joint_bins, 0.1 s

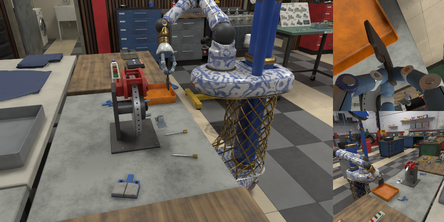R joints 93 58 81 134 -32 46 -107, 351 -6 926, 4 59 -81, -47 72 51, 0, tips 0 -7 145, 10 6 146, -6 2 144. Torso joints 538. Base. Camera 630 1157 1318, -20 -87 -46, -97 23 -1

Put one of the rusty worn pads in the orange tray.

122 130 122 126 126 126 129 20 128 128 128 128 128 128 128 128 128 128 128 128 128
